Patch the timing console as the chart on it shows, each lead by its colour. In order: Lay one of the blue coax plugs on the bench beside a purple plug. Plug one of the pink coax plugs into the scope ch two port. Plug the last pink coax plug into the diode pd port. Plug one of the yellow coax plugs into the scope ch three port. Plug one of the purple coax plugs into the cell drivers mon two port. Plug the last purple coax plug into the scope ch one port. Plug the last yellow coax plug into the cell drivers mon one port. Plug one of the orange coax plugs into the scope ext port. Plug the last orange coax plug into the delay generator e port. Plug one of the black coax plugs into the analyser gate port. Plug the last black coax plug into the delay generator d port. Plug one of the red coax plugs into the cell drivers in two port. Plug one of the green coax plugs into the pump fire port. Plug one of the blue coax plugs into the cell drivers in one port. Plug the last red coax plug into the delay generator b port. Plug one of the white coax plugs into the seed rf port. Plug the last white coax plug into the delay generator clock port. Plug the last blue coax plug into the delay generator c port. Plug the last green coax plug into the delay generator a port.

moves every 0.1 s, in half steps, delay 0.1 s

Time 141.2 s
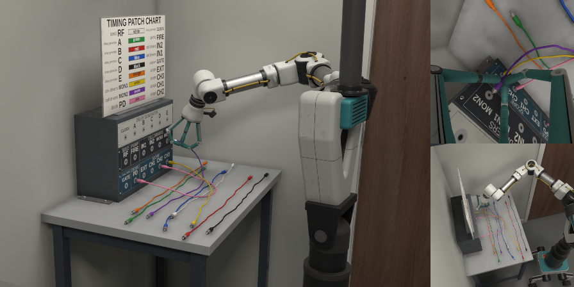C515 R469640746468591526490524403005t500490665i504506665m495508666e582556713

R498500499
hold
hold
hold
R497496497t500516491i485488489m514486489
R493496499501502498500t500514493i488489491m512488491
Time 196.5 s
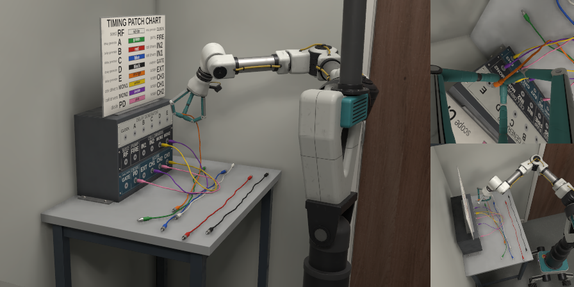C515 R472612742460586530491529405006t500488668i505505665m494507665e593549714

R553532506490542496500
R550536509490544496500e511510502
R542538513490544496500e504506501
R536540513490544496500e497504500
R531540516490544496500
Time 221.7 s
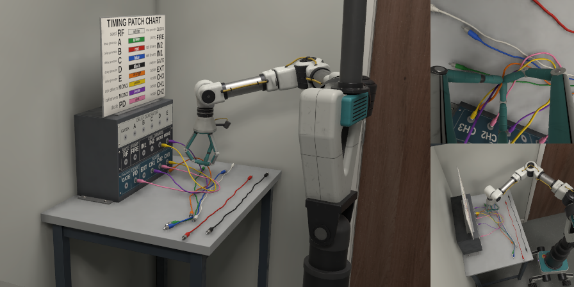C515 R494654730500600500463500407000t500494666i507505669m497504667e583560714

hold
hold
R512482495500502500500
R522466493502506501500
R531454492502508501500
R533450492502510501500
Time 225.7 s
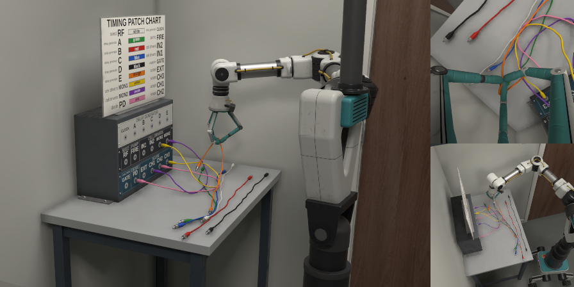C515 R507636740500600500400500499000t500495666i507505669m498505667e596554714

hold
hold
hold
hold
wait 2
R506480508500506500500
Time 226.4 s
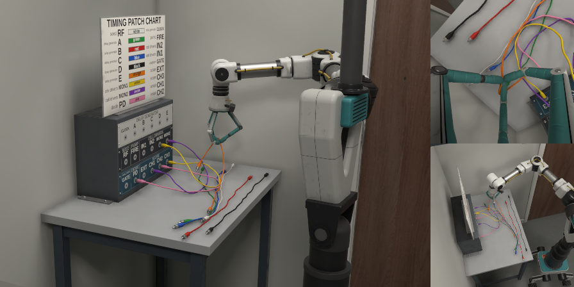C515 R507636740500600500400500499000t500495666i508505669m498505667e596554714

R514466520500512500500
R516456533500518500500
R517460539500522500500
R516466543500526500500
R513472546500528500500
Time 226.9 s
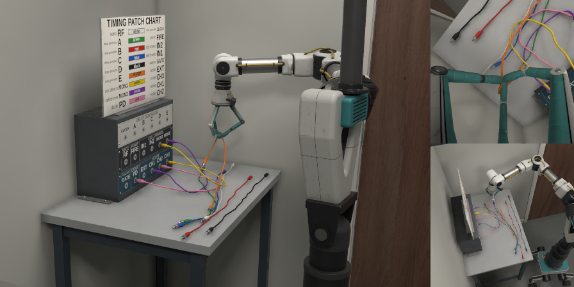C515 R509630744500600500400500507000t500495666i508504669m498505667e597553714

R509480532
R505488515
hold
R501494498503502500500
hold
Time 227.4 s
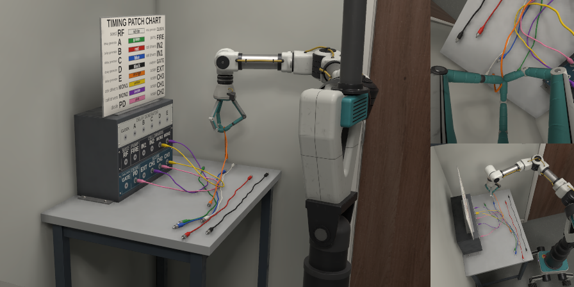C515 R511627751500600500402500519000t500495666i508504669m498505667e596552714

hold
R500498497500500500500
hold
hold
R501496496
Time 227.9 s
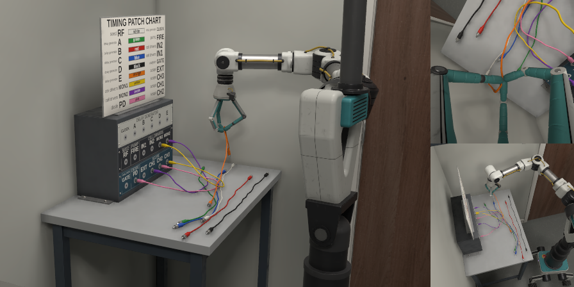C515 R511627751500600500402500520000t500495666i508504670m498505667e596552714

hold
hold
hold
hold
hold
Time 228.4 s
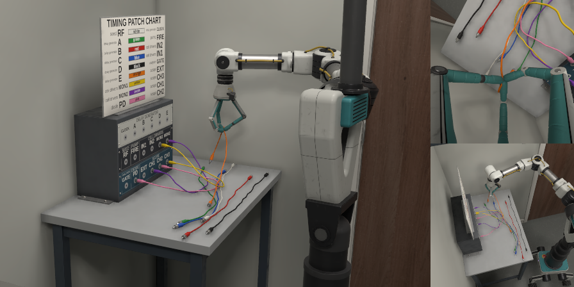C515 R511627751500600500402500520000t500495666i508504670m498505667e596552714

hold
hold
hold
hold
hold
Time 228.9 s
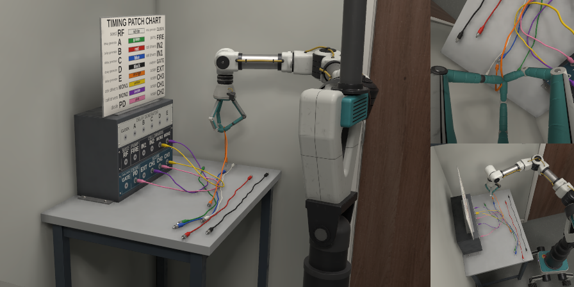C515 R511627751500600500402500520000t500495666i508504670m498505667e596552714

hold
hold
hold
hold
hold
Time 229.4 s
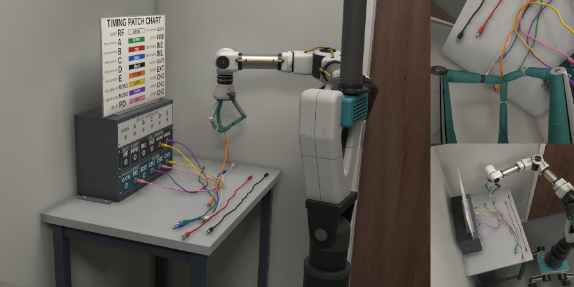C515 R511627751500600500402500520000t500495666i508504670m498505667e596552714

hold
hold
hold
hold
hold
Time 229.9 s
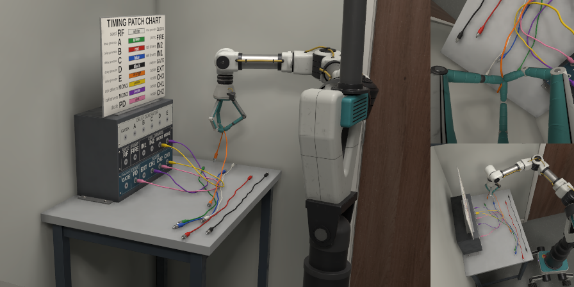C515 R511627751500600500402500520000t500495666i508504670m498505667e596552714

hold
hold
hold
hold
hold
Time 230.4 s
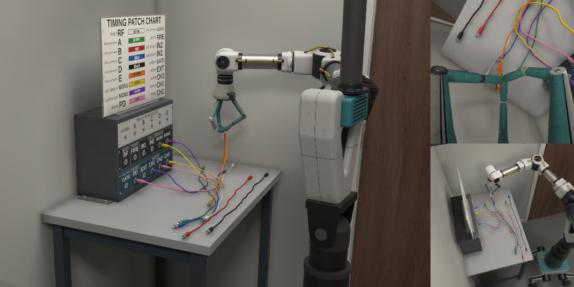C515 R511627751500600500402500520000t500495666i508504670m498505667e596552714

hold
hold
hold
hold
hold
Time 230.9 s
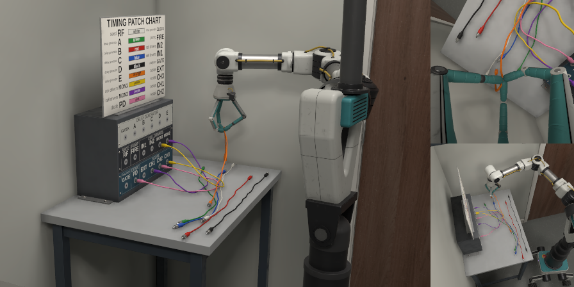C515 R511627751500600500402500520000t500495666i508504670m498505666e596552714

hold
hold
hold
hold
hold
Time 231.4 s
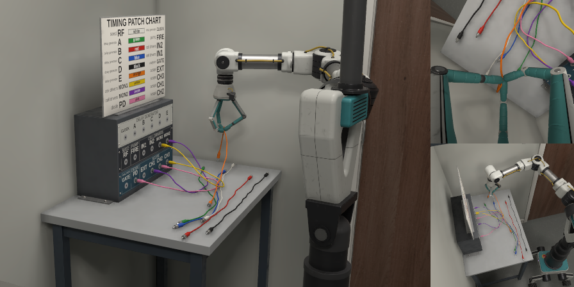C515 R511627751500600500402500520000t500495666i508504670m498505666e596552714

hold
hold
hold
hold
hold
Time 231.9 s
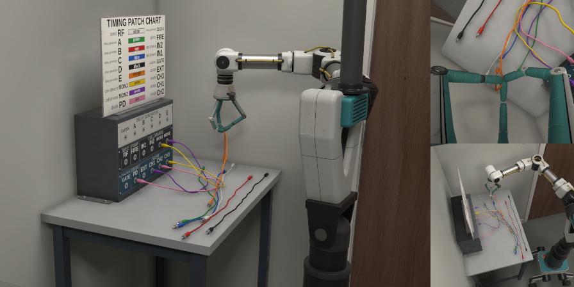C515 R511627751500600500402500520000t500495666i508504670m498505666e596552714

hold
hold
hold
hold
hold
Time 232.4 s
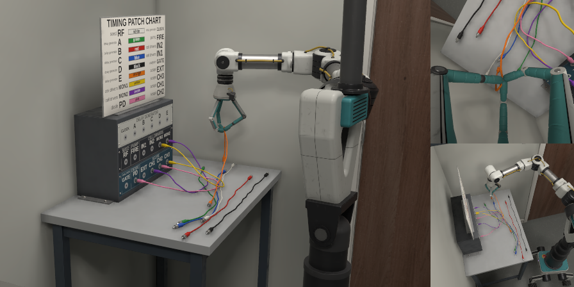C515 R511627751500600500402500520000t500495666i508504670m498505666e596552714

hold
hold
hold
hold
hold
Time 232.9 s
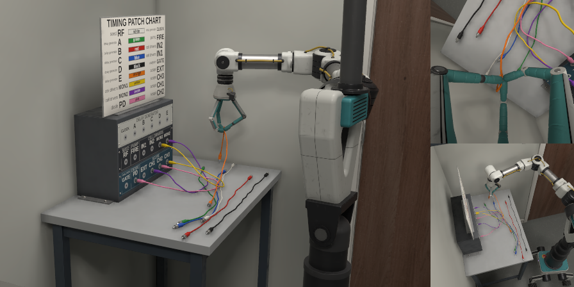C515 R511627751500600500402500520000t500495666i508504670m498505666e596552714

hold
hold
hold
hold
hold
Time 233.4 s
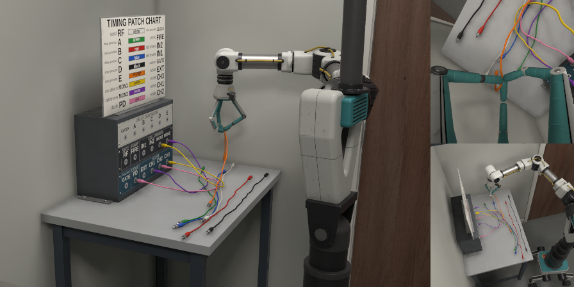C515 R511627751500600500402500520000t500495666i508504670m498505666e596552714

hold
hold
hold
hold
hold
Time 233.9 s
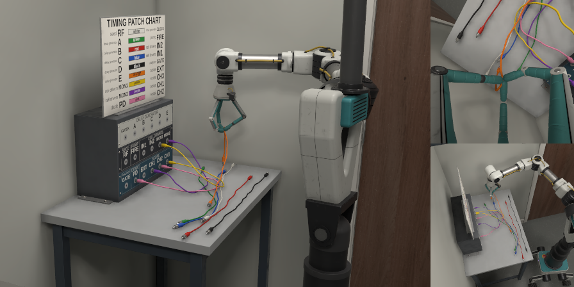C515 R511627751500600500402500520000t500495666i508504670m498505666e596552714

hold
R492506512510494498500
R485518527521490497500
R479526540530484497500
R477530541532484496500
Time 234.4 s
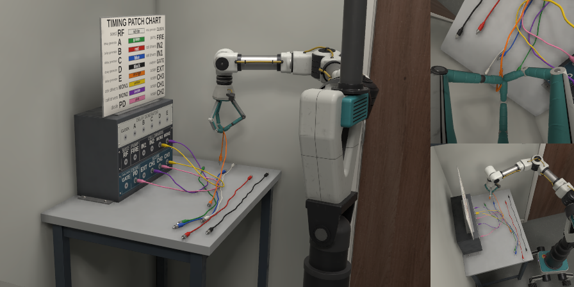C515 R510628753501600504402500518000t500495666i508504670m498505666e595552714

R479530540532484496500e482510500
R481530531530486497500e484508500
R486534517525488498500
R492536501520490499500
R496538489516492500500
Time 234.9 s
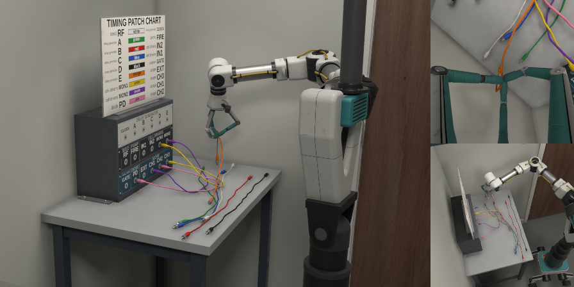C515 R506635763502597526400500507000t500495666i508504670m498505666e592554714

R499536480510494501500
R501534472504494501500
R502530467
R502524462497496500500
R500522457494496500500
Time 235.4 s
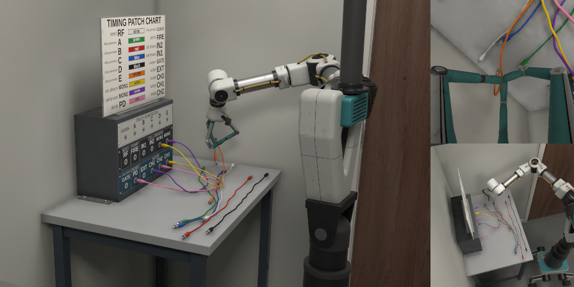C515 R505643760501595532400500502000t500495666i508504670m498505666e593557715

R500522455493496499500
R500522455492496501500
R500524457490498499500
R502526462486498501500e500504500
R500530466482498500500
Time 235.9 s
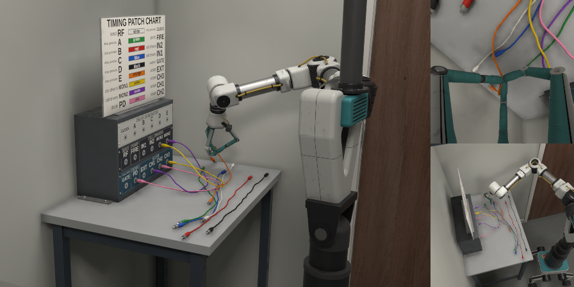C515 R505648751500596528400500499000t500495666i508504670m498505666e594559715

R501532469479500500500
R499534470479500500500
R501534472479500500500
R500522479
R501510487
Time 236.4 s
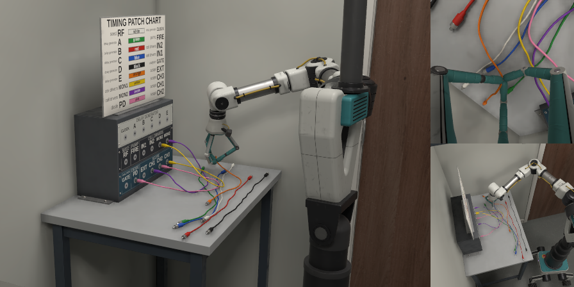C515 R505656744500599514400500499000t500495666i508504670m498505666e592560715

R500500494497500500500
hold
hold
hold
hold
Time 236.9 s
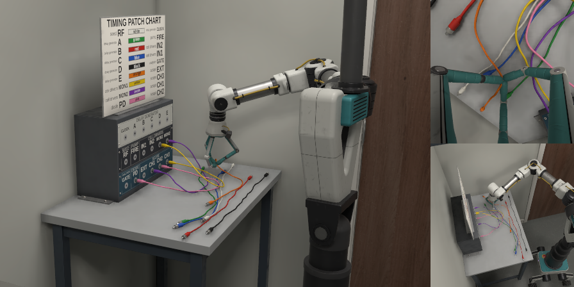C515 R505658742500600510400500499000t500495666i508504670m498505666e592561715

hold
hold
hold
hold
hold
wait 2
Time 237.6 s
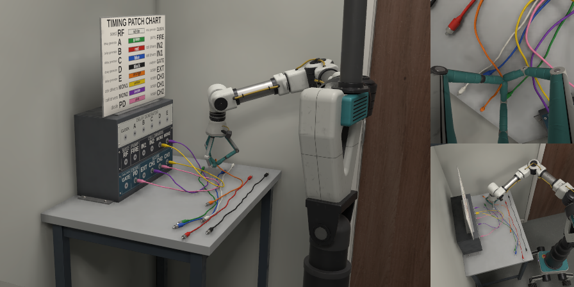C515 R505658742500599510400500499000t500495666i508504670m498505666e592561715

hold
hold
hold
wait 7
R512502492497492500500
R523508486496482499500
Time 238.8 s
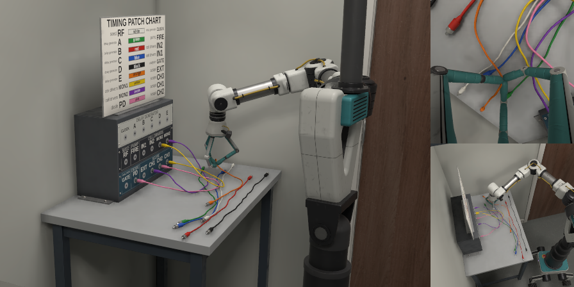C515 R505658742500600510400500499000t500495666i508504671m498505666e592561715

R533512481493476499500
R536514481493474499500
R536514481491474498500
R534514482491472498500
R534514482491472498500
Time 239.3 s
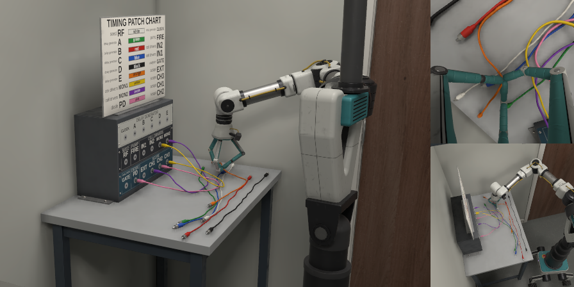C515 R511661739499600505402500482000t500495666i508504671m498505666e598562715

R534514482491474498500
hold
R514502491
hold
R503498497500498500500
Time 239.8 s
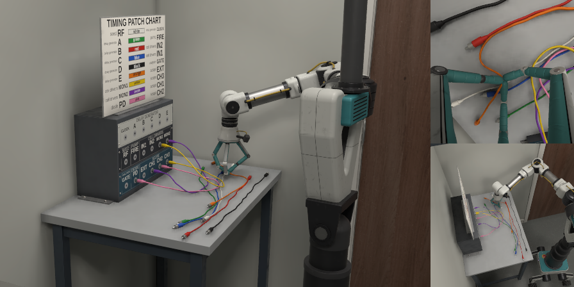C515 R516663736500600500405500469000t500495666i508504671m498505666e602563715

hold
hold
hold
R500496497
hold
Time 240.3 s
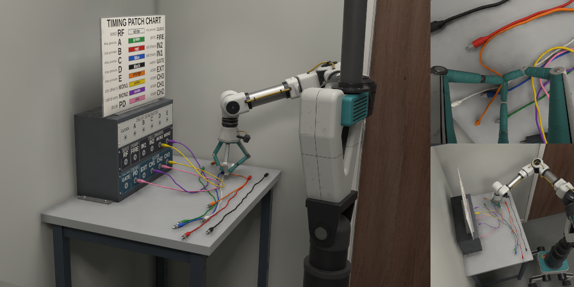C515 R516664736500600500405500468000t500495666i508503671m498505666e602563715

hold
hold
hold
hold
hold
Rt500504498i490496491m504494497
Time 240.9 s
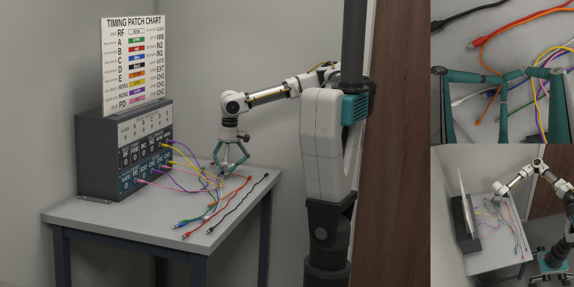C515 R516663736500600500405500468000t500495665i508503671m498505666e602563715

Rt500494500i500501494m494500499
Rt500483502i510507497m484505502
Rt500481503i512508498m482507502
Rt500486502i512507501m486506502
Rt500495500i505503500m494503500
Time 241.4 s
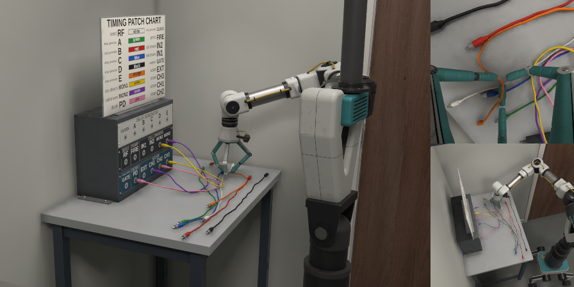C515 R516663736500600500405500468025t500480667i516509667m484509667e602563715

Rt500499500m499501500
Rt500501500
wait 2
R501496496500498500500
R497496495500486500500
R491494492500472500500e489494501
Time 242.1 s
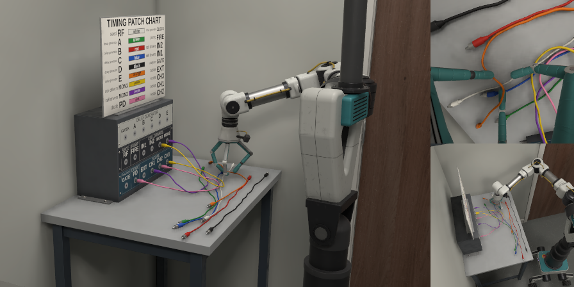C515 R516663736500600500405500468036t500476667i521512667m479512668e602563715

R485494493500462500500
R484492491500458500500
R484492491500456500500
R484490491500456500500
R485486493500458500500
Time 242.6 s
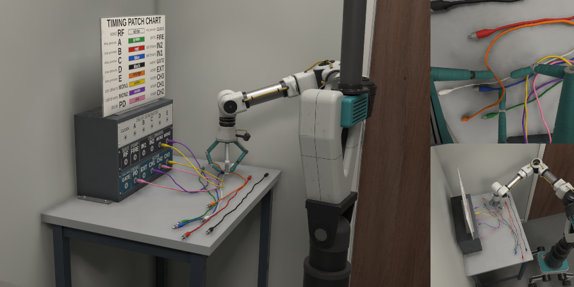C515 R514663735500600500416500445036t500476667i521512667m479512668e600562715

R485480493500464500500
R487470494502468501500
R490464494502474501500
R491470495500482500500
hold
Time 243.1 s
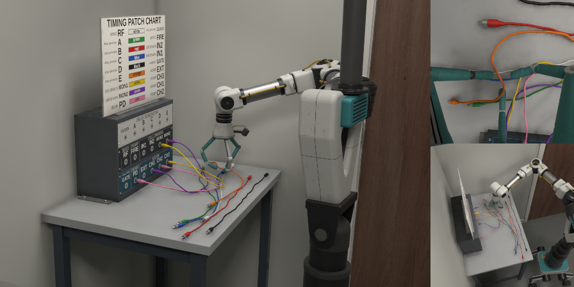C515 R510659734500600500433500425036t500476667i521512667m479512668e598562715

hold
hold
hold
hold
R516504500502504501500
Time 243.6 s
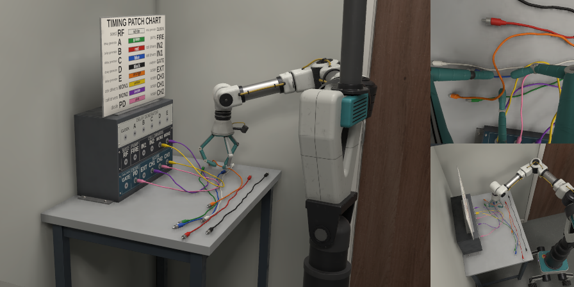C515 R510657734500600500436500423036t500476667i521512667m479512668e597561715

R529512507502508501500
R543518511502512501500
R546520514500514500500e533504499
R545522513501514498500
R543520511501514498500
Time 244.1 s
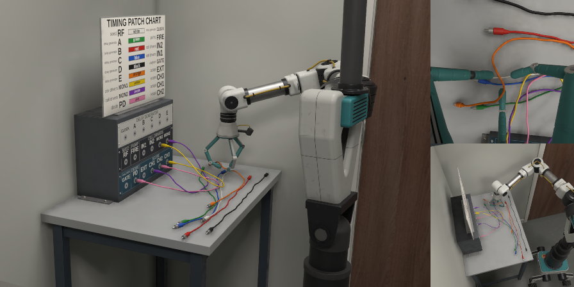C515 R515660736500600500432500426036t500476667i521512667m479512668e602562715

R532512506
hold
hold
R500498497
hold
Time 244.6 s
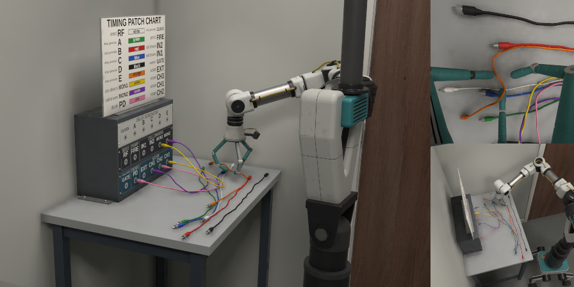C515 R521663738500600501428501431036t500476667i521512667m479512668e606563714

hold
Rt500494500i505503500m495503500
Rt500489514i510506514m490505514
Rt500485529i513508529m487508529
Rt500489528i510506528m490506528
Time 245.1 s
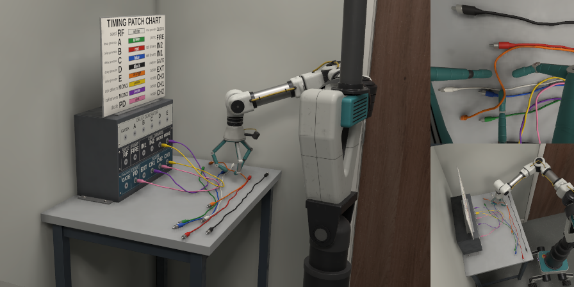C515 R521663738500600501428501431049t500469672i527515672m473515672e606563714

hold
Rt500497505i502502506m492505509
Rt500497502i503503504m491506506
Rt500497501i504504503m489507505
Rt500498501i504505503m487509505
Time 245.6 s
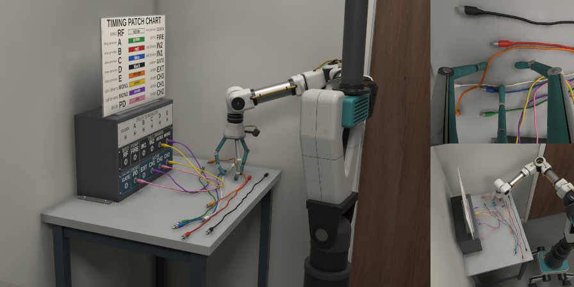C515 R520660738499600501428500431063t500458700i534518699m471516698e607562714

Ri505505502m485510504
Rt500499500i505506502m484510504
Ri506506501m482511503
Rt500500499m481512503
Rt500501499i507506501m479512503
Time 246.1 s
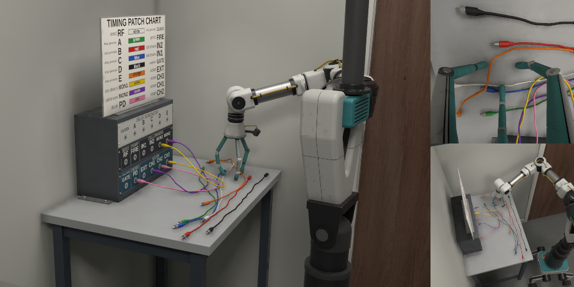C515 R521660738498600501428500431065t500456701i534519700m470517699e607562714

Rm478512502
Ri508506501m477513502
Rm476514502
Rm477513502
Rm478513502
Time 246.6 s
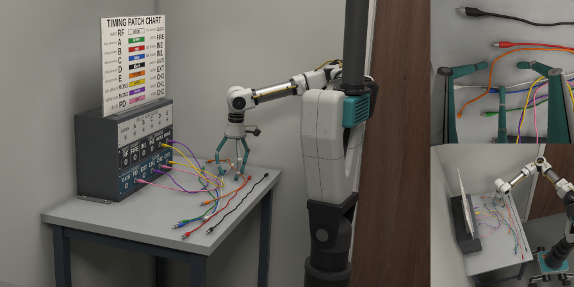C515 R521660738498600501428499431070t500457700i537522700m466520699e607562714

Ri505503501m479512502
Ri505502501
Ri504502501
hold
Ri503501501
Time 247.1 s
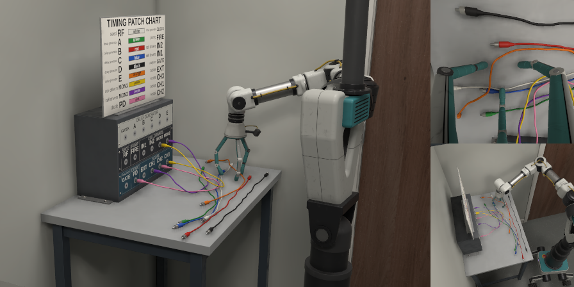C515 R521660738498600501428499431074t500457700i538523699m463522699e607562714

hold
hold
Ri502501501
Ri502500501
Rm482511502
hold
